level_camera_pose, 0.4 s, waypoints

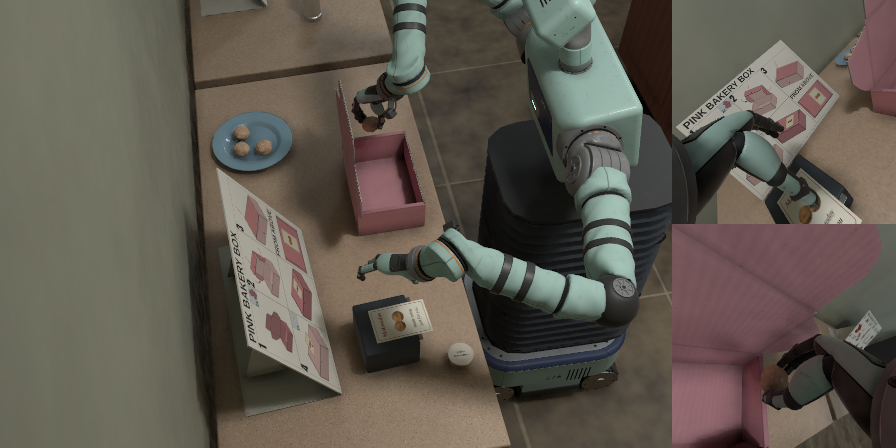R 3 1340 1324, 4 100 0, -84 4 55, 34, tips 13 15 105, 18 62 105, 3 61 105. L 29 1315 883, -7 97 23, 98 10 -14, 81, tips 13 10 103, 18 -89 104, 3 -90 105. Base. Camera 1496, -4 79 61, 100 6 0
R501835581504600500416504555034t500500500i500500500m500500500 L507829471493597523598510486081t500500500i500500500m500500500 B500500500

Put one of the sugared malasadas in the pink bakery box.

R500857575505600499414505551018t500502500i500497500m500498500
